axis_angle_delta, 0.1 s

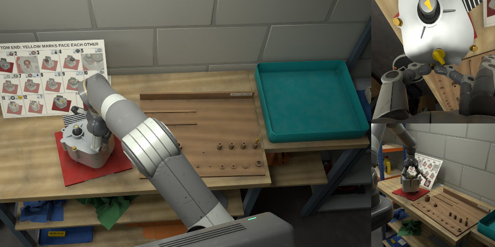R 622 293 167, 1 0 -100, 85 -53 1, 4, tips 0 -16 158, 30 119 162, 0 12 159, -30 120 162. Base. Camera -160 240 1441, 52 -15 -84, -21 -98 4

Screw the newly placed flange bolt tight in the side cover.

position: -0.1 0.0 -0.1; rotation: 0.00 0.00 -1.00 24.0; gripper: 0.0; thumb: 0.0 0.2 -0.2; index: 0.0 -0.2 0.2; middle: 0.0 -0.4 -0.3; ring: 0.0 -0.2 0.2
base: 0.0 0.0 0.0
